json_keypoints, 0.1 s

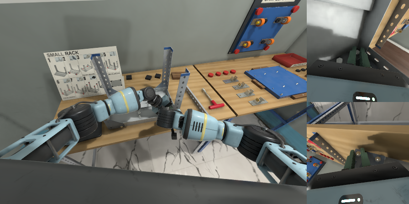R 512 -90 25, 55 -32 -77, -24 82 -51, 18. L 545 -78 25, -3 -74 -68, 20 -67 72, 12. Base. Head 5 49. Camera 142 6 575, 66 5 -75, 8 -100 0
{"right": {"points": [446.7, -51.7, 117.8, 516.9, -105.9, 34.8, 507.8, -74.6, 15.3]}, "left": {"points": [548.4, 9.8, 106.2, 548.3, -89.0, 36.3, 542.0, -67.7, 13.5]}, "base": [0.0, 0.0, 0.000], "head": [0.081, 0.850]}

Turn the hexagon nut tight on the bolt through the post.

{"right": {"points": [446.4, -53.2, 117.3, 516.5, -106.7, 33.7, 507.3, -75.1, 14.5]}, "left": {"points": [548.5, 10.3, 106.7, 547.1, -84.6, 32.6, 543.1, -71.3, 18.2]}, "base": [0.1, -0.1, 0.000], "head": [0.082, 0.850]}
